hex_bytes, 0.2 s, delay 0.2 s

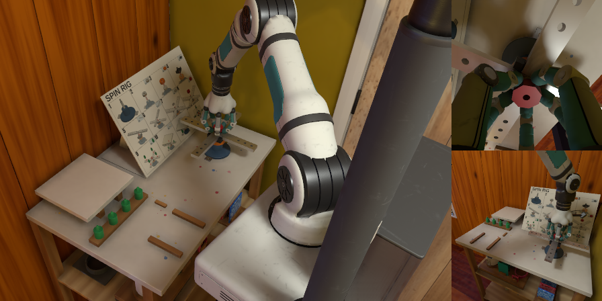R 30 852 1122, 0 100 0, 53 0 -85, 27, tips 0 -22 146, 21 -7 146, 13 17 145, -13 17 146, -21 -7 146. Base. Camera 952, 4 65 76, 100 -7 0

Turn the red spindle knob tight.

800800800800800800D078006C88B59AE79691D9059389026FC94590F65A7AE909800800800
